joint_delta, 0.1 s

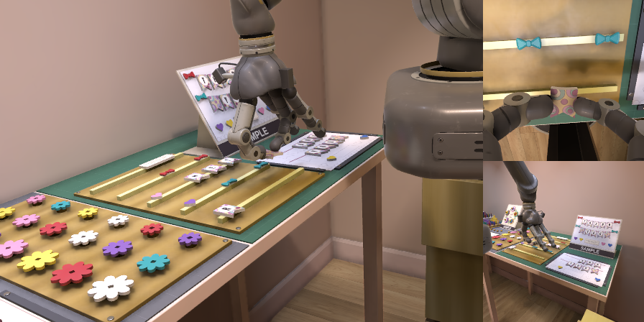R joints -27 22 -52 141 24 34 55, 370 -134 63, -1 -4 -100, -43 -90 4, 21, tips 0 -23 158, 30 119 162, 0 21 160, -30 121 161. Torso joints 715. Camera 151 700 321, 29 -91 -30, -96 -28 -9

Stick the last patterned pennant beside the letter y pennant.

R581517501478489508437497t500501499i500501499m500498500r500502498
